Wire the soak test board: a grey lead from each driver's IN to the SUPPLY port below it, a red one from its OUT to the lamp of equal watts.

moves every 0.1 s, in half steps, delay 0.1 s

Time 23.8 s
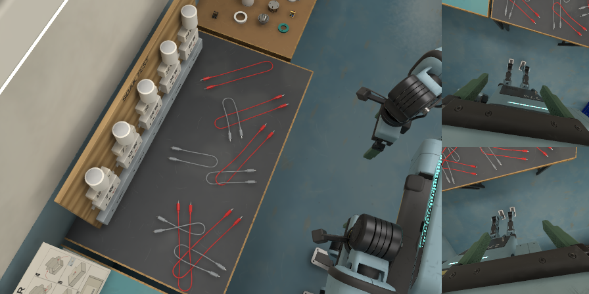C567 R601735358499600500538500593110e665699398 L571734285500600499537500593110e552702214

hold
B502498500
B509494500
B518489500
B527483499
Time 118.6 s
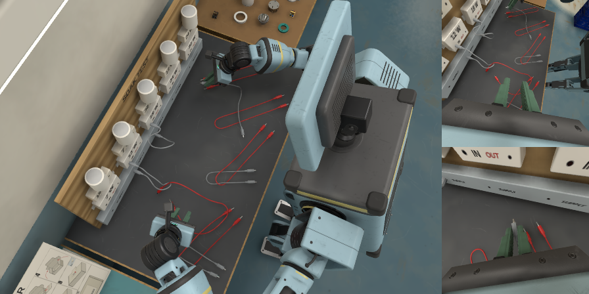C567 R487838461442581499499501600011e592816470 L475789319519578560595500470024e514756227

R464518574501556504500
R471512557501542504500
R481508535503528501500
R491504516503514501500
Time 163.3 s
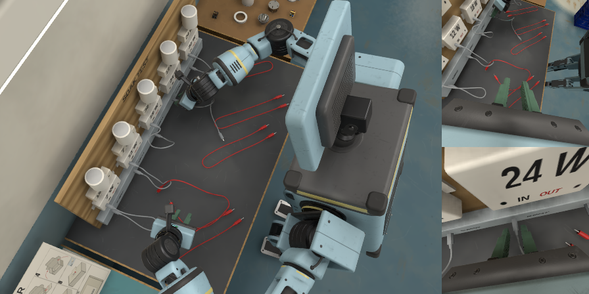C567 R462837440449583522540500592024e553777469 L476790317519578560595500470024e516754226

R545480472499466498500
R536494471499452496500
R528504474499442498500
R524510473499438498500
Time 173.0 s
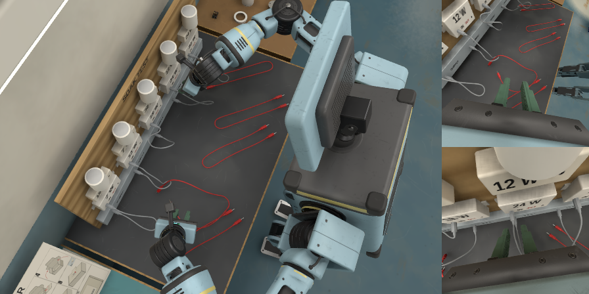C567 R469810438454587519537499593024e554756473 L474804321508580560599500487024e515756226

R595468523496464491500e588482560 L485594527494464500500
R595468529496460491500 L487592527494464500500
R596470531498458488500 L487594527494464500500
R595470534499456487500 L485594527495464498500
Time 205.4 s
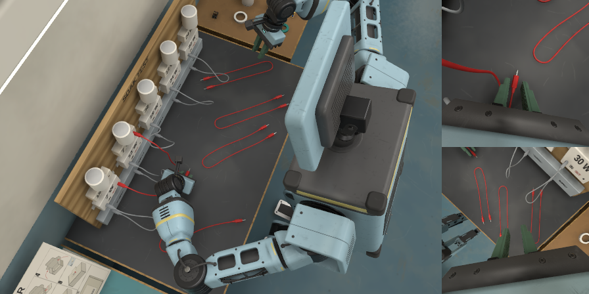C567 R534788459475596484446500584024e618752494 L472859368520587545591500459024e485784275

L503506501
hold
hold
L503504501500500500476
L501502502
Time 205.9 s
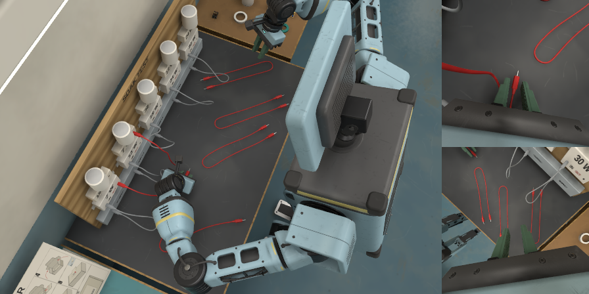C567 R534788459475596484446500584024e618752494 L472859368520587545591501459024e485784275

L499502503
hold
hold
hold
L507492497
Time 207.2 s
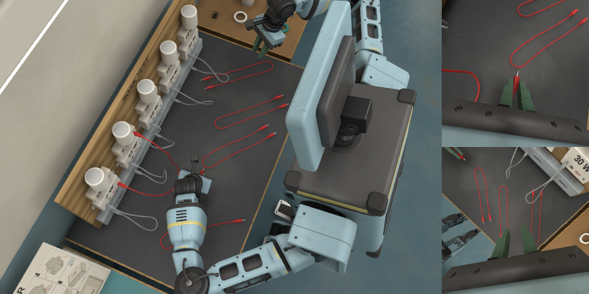C567 R534788459475596484446500584024e618752494 L486844366515587547595501469011e486776266

L471412558502458499500
L468418562500454500500
L466424567500448500500
L462444573499442498500
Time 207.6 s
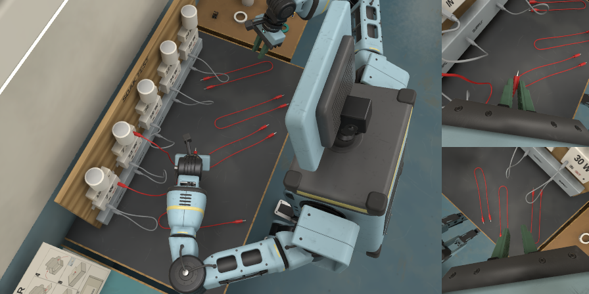C567 R533788459475596484446500584024e618752494 L480825378499587550600501500011e482768274

L457460577501438497500
L456470579502436499500e492480600
L455476582500434500500e498480610
L457490581500432500500e508490619
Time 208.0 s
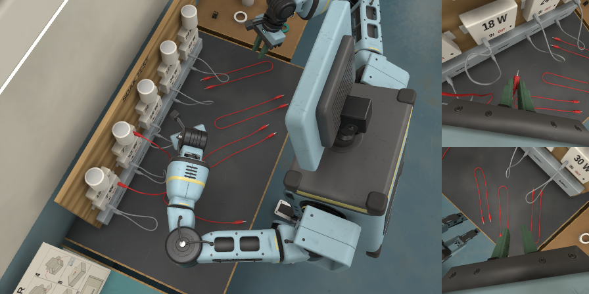C567 R533788459475596484446500584024e618752494 L471815395478587544590500544011e479763293

L460506578500434500500e519500619
L462526573500440500500e527512614
L465546563500446500500e533524607
L473544547500460500500e531524580
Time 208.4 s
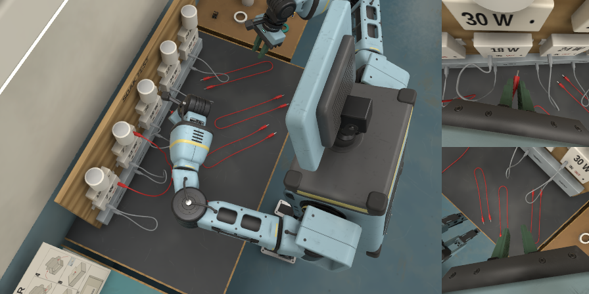C567 R534788459475596484446500584024e618752494 L462815412460587528558500581011e483763319

L484530530500474500500e525516553
L492516512500486500500
hold
L499502498
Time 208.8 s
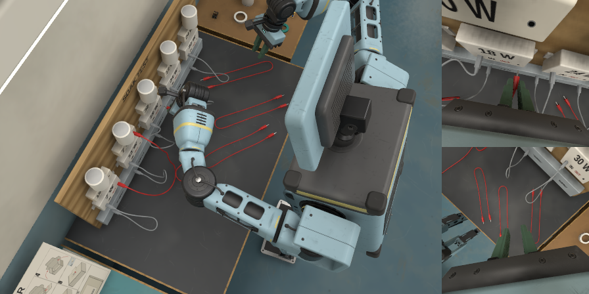C567 R534788459475596484446500584024e617752494 L458822420454587519539501592011e488766332

hold
hold
hold
L490500502503500501500
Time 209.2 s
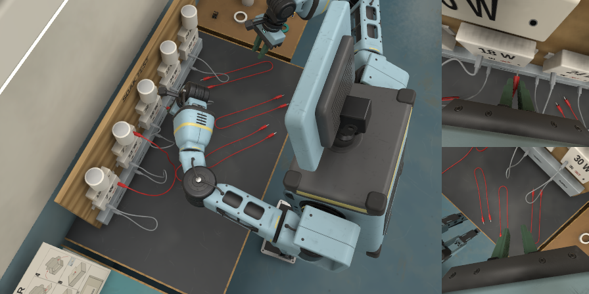C567 R533788459475596484446500584024e618752494 L458822419454587519539501592011e488767332

L483500505
L479502508
L482500509500502500500
L486500508
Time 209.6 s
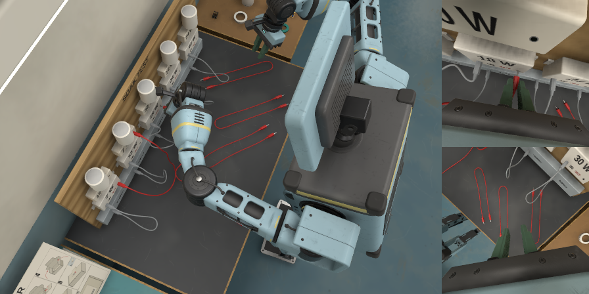C567 R533788459475596484446500584024e618752494 L454822421454587520539500592011e488767333

L485500506
L489500504
hold
L493500503
hold
L491500504
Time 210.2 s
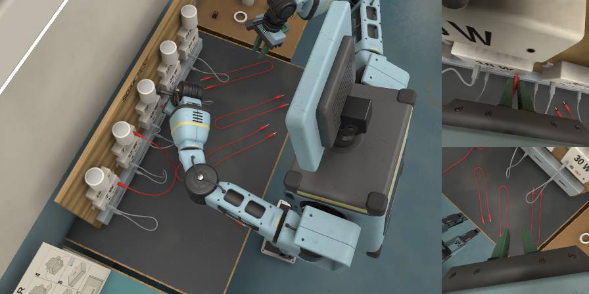C567 R534788459475596484446500584024e618752494 L453822421455587519539500592011e489767334

L485500506501500504500
L478500509502500506500
L478500509
L487498505
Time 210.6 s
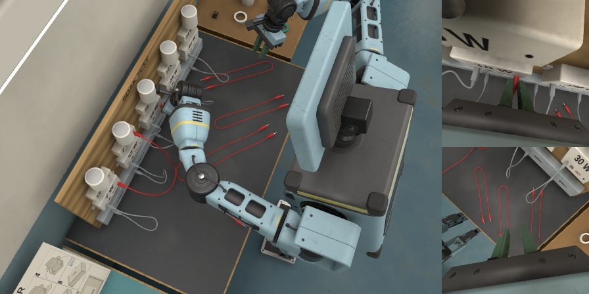C567 R534788459475595484446500584024e618752494 L452822422454587519539500592011e490767335

L494500502503500503500
L502500499503500501500
L504500499
L504500499
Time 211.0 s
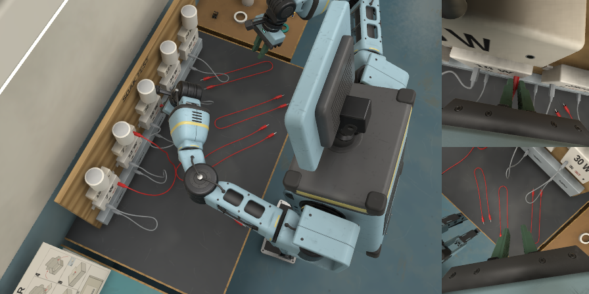C567 R533788459475596484446500584024e618752494 L452823422454586520539500592011e489767335

hold
L504500499
L504500499497500499513
hold
L504500499500500500500
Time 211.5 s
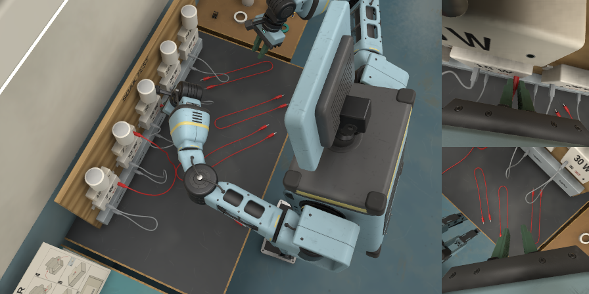C567 R533788459475596484446500584024e618752494 L452823422454586520539500592013e489768334

hold
L502498499
L509488496
L521474492
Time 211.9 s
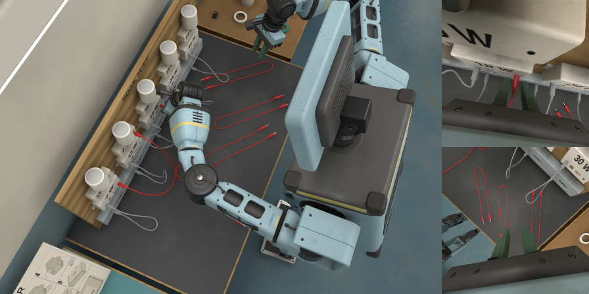C567 R533788459475596484446500584024e618752494 L452822421454586520539500592024e489767334

L538462481500506500500e485472472
L553456471500514500500
R500500500 L553468460500528500500
L550492453500544500500
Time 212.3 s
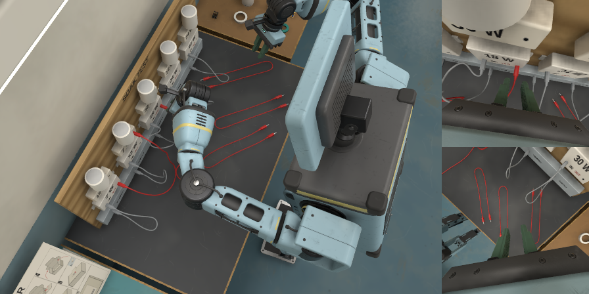C567 R533788459475595484446500584024e618752494 L460815418454586522544500590024e486762328

L544508448501558502500
L541520445501566502500e479508401
L540524444501568502500e485508401
L542524443501570502500e491512405
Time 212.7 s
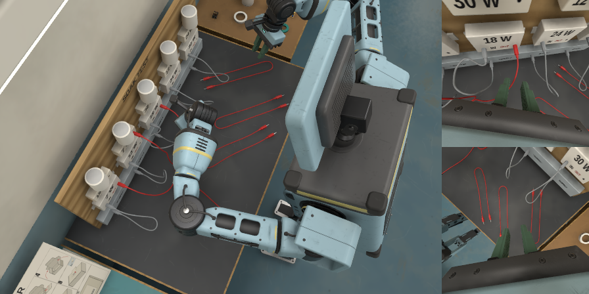C567 R533788459475595484446500584024e618752494 L470816407466586539576500566024e480763308

L542526443500570500500e497514411
L542526443502568499500e502512418
L541524441503568501500e507510424
L543528438503570501500e511512434
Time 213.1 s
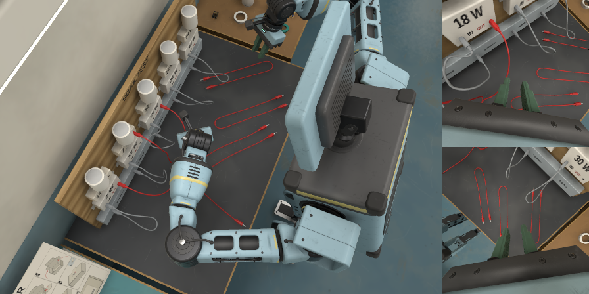C567 R533788459475595484446500584024e618752494 L479821394490585551598500519024e479766289

L541526439502568499500
L543526438500568500500
L542526437500568500500
L542526437500568500500
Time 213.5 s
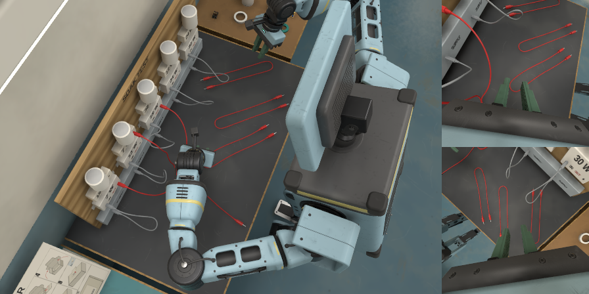C567 R533788459475595484446500584024e618752494 L489826380517585551595500468024e482769276

L541526435502570499500
L540524433502570499500
L540526431500568500500e504508488
L540526431500568500500e502504495
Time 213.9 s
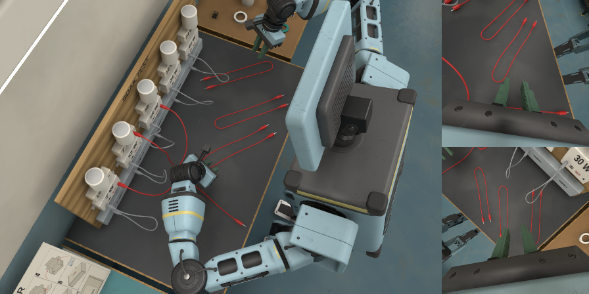C567 R533788459475596484446500584024e618752494 L498832366541584536566500425024e484774270

L538526432500568500500e502508499
L537526430500568500500e501508502
L537528430499568498500e500510504
L535524431499568498500e500508506
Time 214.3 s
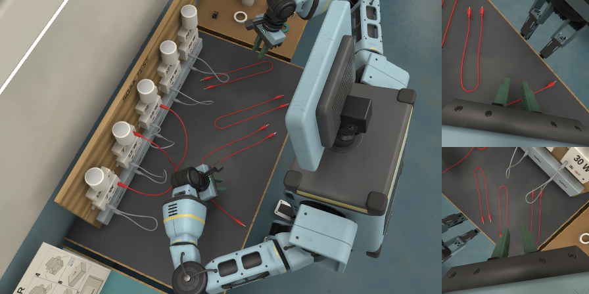C567 R534789459475596484446500584024e618752494 L507837350554583511521500402024e485775269

L533524431500568500500e501506508
L531526430498568501500e499506509
L530526433497566499500e499508509
L525522439497560499500e498508507
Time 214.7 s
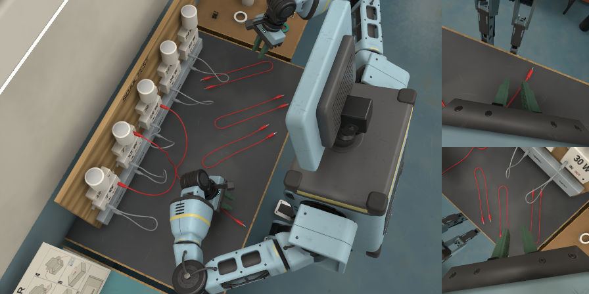C567 R533788459475596484446500584024e618752494 L514843335554582483469500405024e485776270

L519516454500546500500e500504504
L513512472500530500500
L506504487
L502502495498504501500
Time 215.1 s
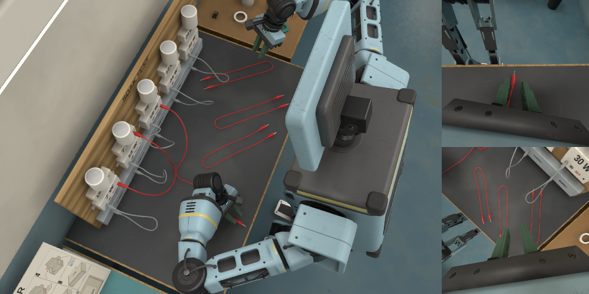C567 R534788459475596484446500584024e618752494 L518846325545582465438500422024e485778271

hold
hold
L503516501502494499500
L505534502502488499500
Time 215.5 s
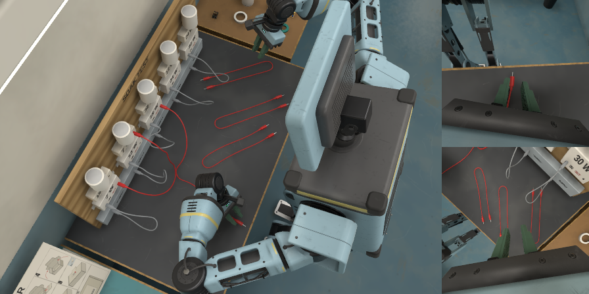C567 R533788459475596484446500584024e618752494 L519847324544582463437499423024e485778271

L506542500500490500500
L506542500500492500500
L506536498
L506528498
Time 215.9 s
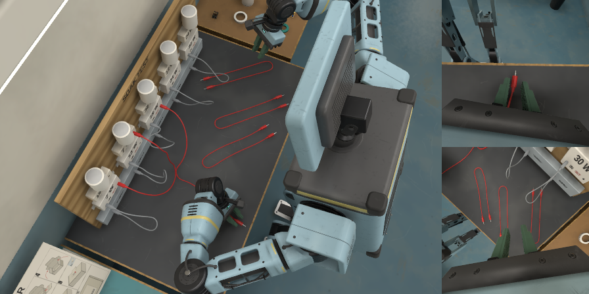C567 R533788459475596484446500584024e618752494 L520855324547582467442500418024e486782270

hold
L500504500
hold
hold
L500502500500500500476
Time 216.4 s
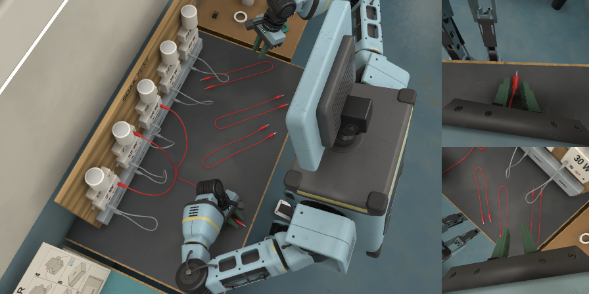C567 R534788459475596484446500584024e618752494 L521858324547582467443500418024e487784270

hold
hold
hold
hold
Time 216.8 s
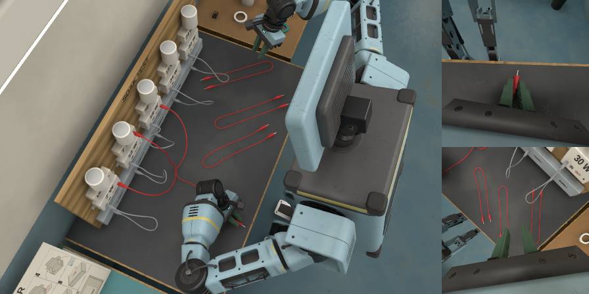C567 R533788459475596484446500584024e618752494 L520858324547582467443499418011e487784270

L503486501502500499500
L501468502502498499500
L494442502500490500500e495466483
L489426504500476500500e499456470
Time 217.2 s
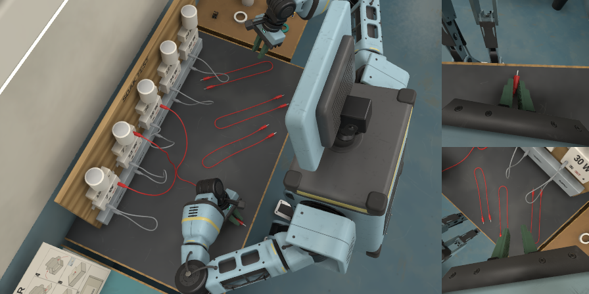C567 R533788459475596484446500584024e618752494 L520853324548582468444500417011e486783269

L478420509500460500500
L470424512499446498500
L465428514501438497500
L463430516501436497500
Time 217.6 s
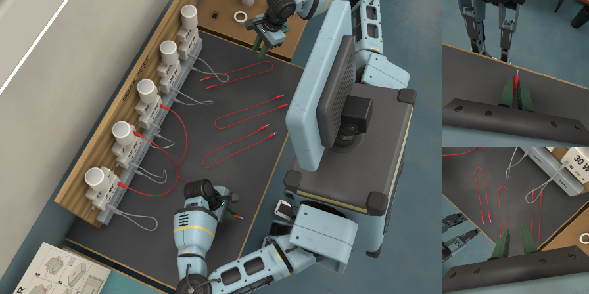C567 R533788459475595484446500584024e618752494 L515836326555582485474500403011e488774261

L455438517499436498500
L449452518500436500500e521472460
L441462521502436499500e520476464
L435470521502436499500e519484471
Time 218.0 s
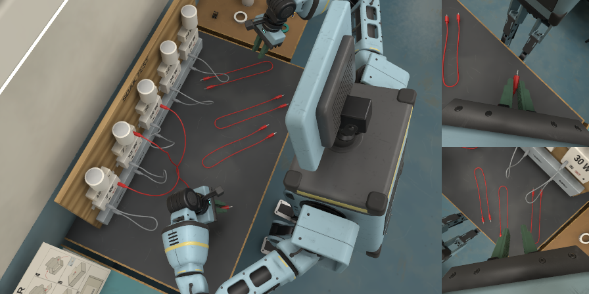C567 R533789459475596484446500584024e618752494 L505824330556582513523500403011e493767250

L433474520500436500500
L432474518500436500500
L430474519502436499500
L430474519502436499500
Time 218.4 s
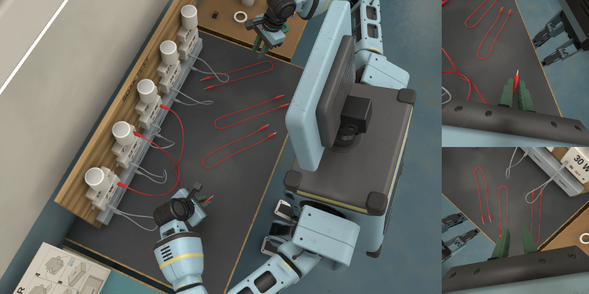C567 R533788459475596484446500584024e618752494 L490818335543582538566500425011e497764244

L429476517500436500500
L429474515500436500500
L429474515502436499500e507482491
L429474515502436499500
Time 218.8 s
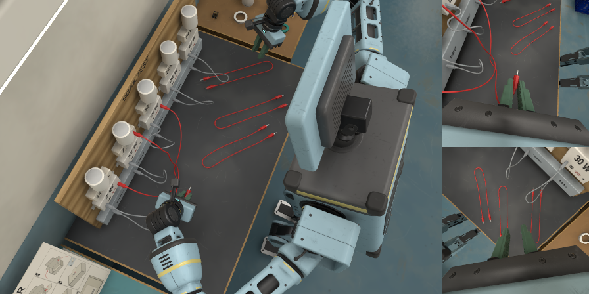C567 R533788459475596484446500584024e618752494 L474813338520582554594500465011e499763241

L428474513500436500500
L427474511500434500500
L427474511500434500500
L426474509500436500500
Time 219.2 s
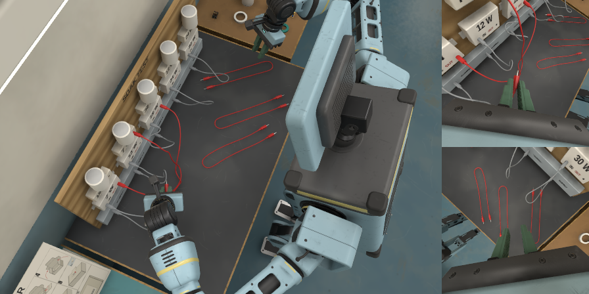C567 R533788459475596484446500584024e618752494 L458807341492582557599500514011e499760241

L428474509502436499500
L430474508502434499500e477480530
L429474506500434500500e474476538
L429476504500434500500
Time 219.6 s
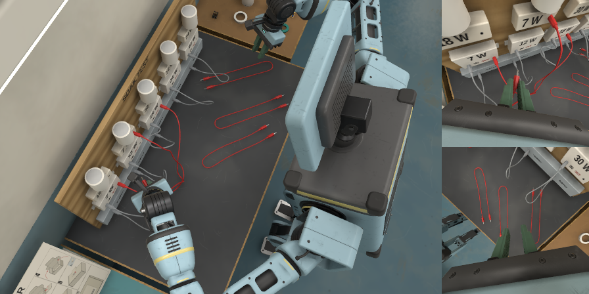C567 R533789459475596484446500584024e618752494 L442802343466582546581500559011e495756246

L433476505502438499500
L439480504501442497500
L456482502500456500500
L472488500500472500500
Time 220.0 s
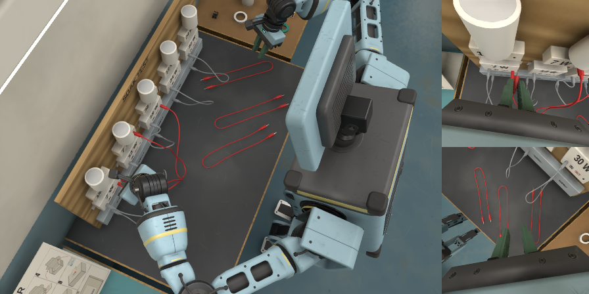C567 R533788459475596484446500584024e618752494 L428797344450582527547500588011e488753257

L487494499500486500500
hold
hold
hold
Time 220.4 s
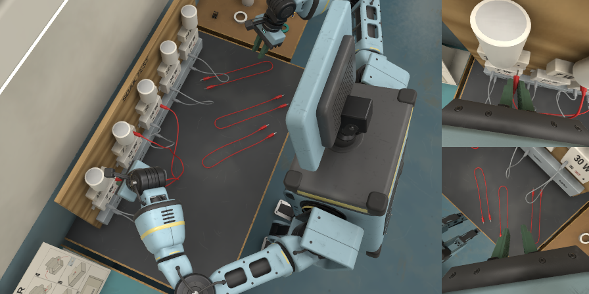C567 R533788459475596484446500584024e618752494 L425795344447582522539500592011e486752261

L491502504
L484504508
L482504509
L481500507e494494513
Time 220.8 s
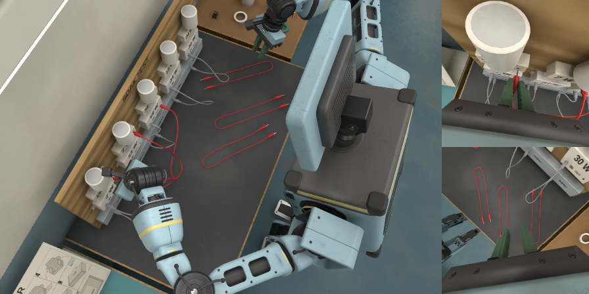C567 R533788459475596484446500584024e618752494 L423796345447582522539500592011e486753262

L483500507
L486498508
hold
L491500504
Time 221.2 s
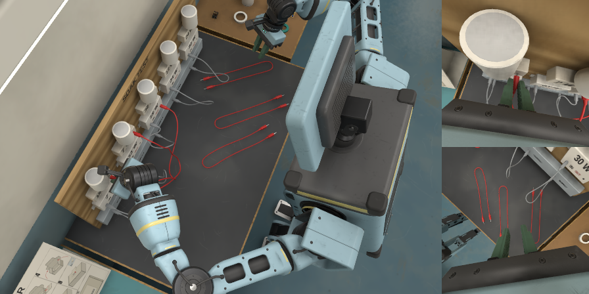C567 R534788459475595484446500584024e618752494 L421796346448582522539500592011e485752265

hold
hold
L486500508501500504500
L478498511502500506500
L478498511
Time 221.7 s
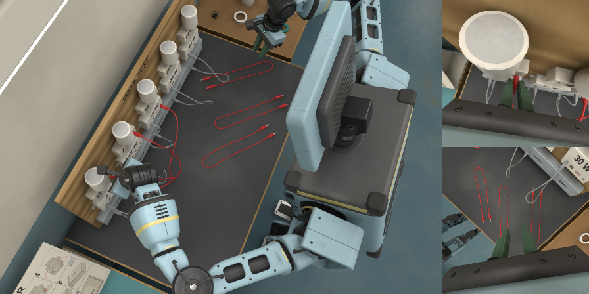C567 R534788459475595484446500584024e618752494 L421796346448582522539500592011e485752265

hold
L494502502503500501500
L502502499
L504502499500500500500
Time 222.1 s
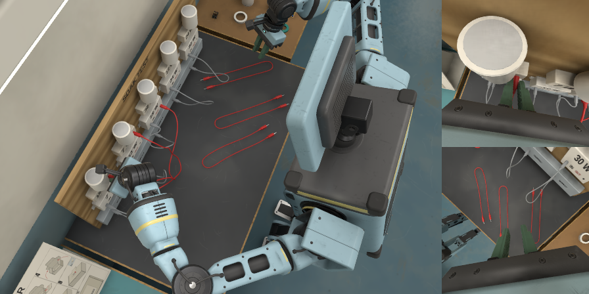C567 R534788459475595484446500584024e618752494 L419796346447582522539500592011e484752266

L504502500
hold
hold
R500500500500500500476 L504502500500502500513
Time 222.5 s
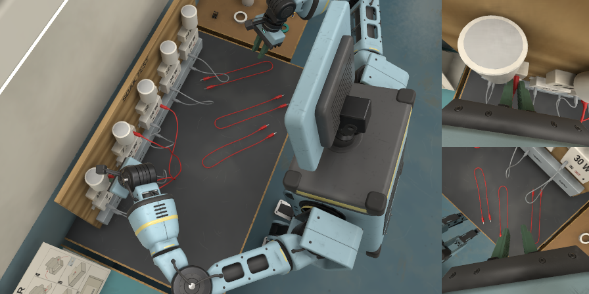C567 R533788459475596484446500584024e618752494 L419796346447582522538500592011e484752265

hold
hold
hold
R502508506 L503494497
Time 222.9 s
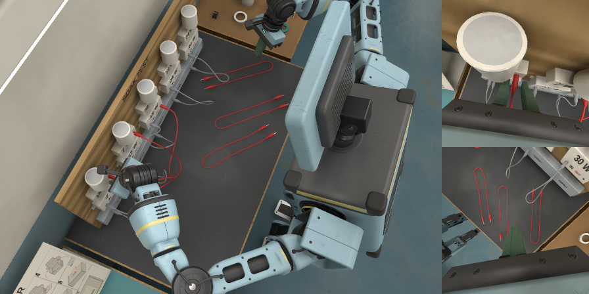C567 R533788459475596484446500584000e618752494 L420796346447582523539500592024e485752265

R507520512501498497500 L512482493
R515542522505496496500 L532468488499502498500
R523568536506496493500 L551456478499506498500
R526584546505496492500 L569460467498516494500e528482446
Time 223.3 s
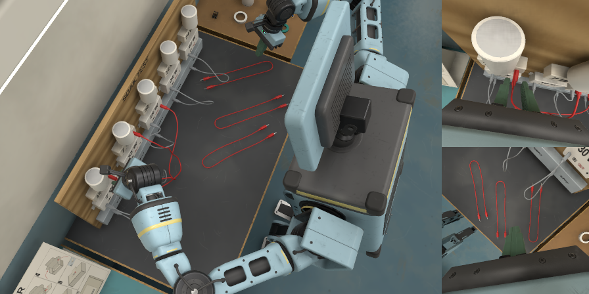C567 R535795463477596486445499583000e619754494 L425791344448582523540500592024e486751263

R528592551505496492500 L584476457494532490500e537490434
R530594550507494491500 L592492449491546488500e545500427
R530596550506494489500 L594504444488554485500e547510428
R529594553507494491500 L595506441486558486500e548508436
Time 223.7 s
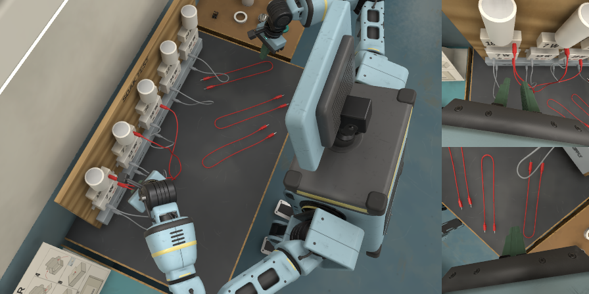C567 R542816474485598489441500581000e625758494 L443786334461587531563501578024e494749249

R529594553507494491500 L597510441484562487500
R528592551507496491500 L595508441482560488500
R528590549507496491500 L590508444481558490500
R522574541506496493500 L574506452484548493500
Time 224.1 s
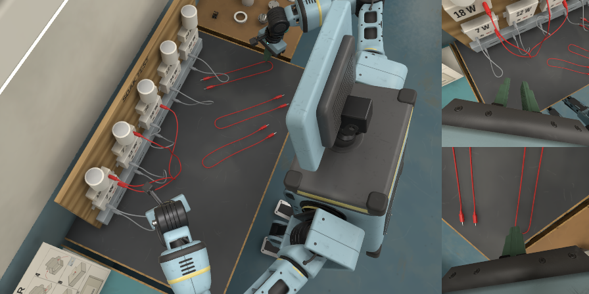C567 R548837486493600494439500579000e626762493 L464788322484593533590501543024e504751236

R515550528505496496500 L553504464489534494500
R508528516504498499500 L531504479492520497500
R505510507 L512502491
hold
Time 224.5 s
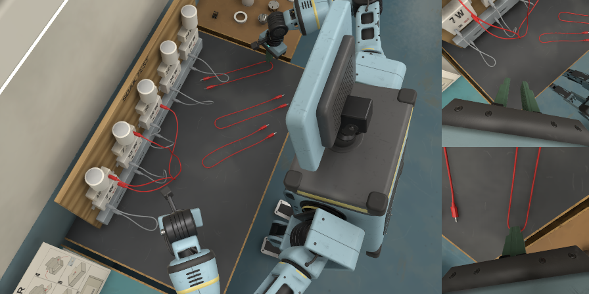C567 R551846491496600497437500577000e625764493 L474788315493596529598500522024e509753231

L500500500
hold
R498508501
R498524501
R499536503
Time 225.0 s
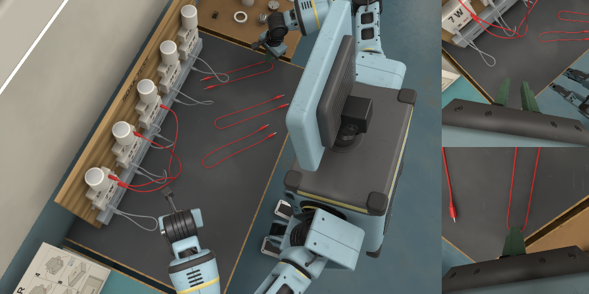C567 R551848491495600497437500577000e625764493 L474788315493596529598500522024e509753231

R499538503499502498500
R499534503
R499530503
R500520500e490498502
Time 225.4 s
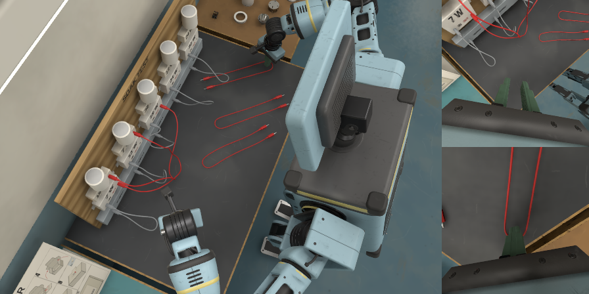C567 R551856492496600496438501578000e622766494 L474788315493596529598500522024e509753231

R500508500
R504500499
R513500495 L500500500
R525500492
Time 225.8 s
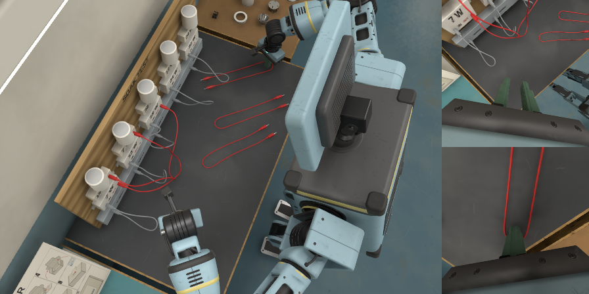C567 R551857492496600497437500578000e620766494 L474788315493596529598500522024e509753231

R539500489
R550500485
R556500483
R557500482
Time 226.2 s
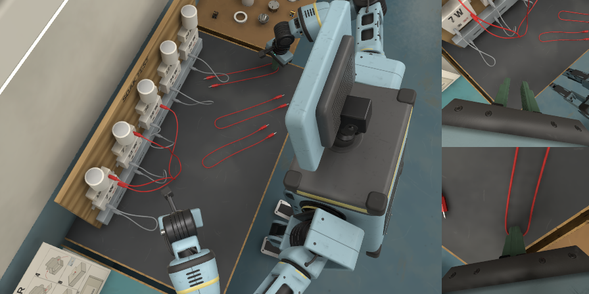C567 R560858489496600497438500578000e628765493 L474788315493596529598500522024e509753231

R557500482
R556500483
R556500483
R556500483
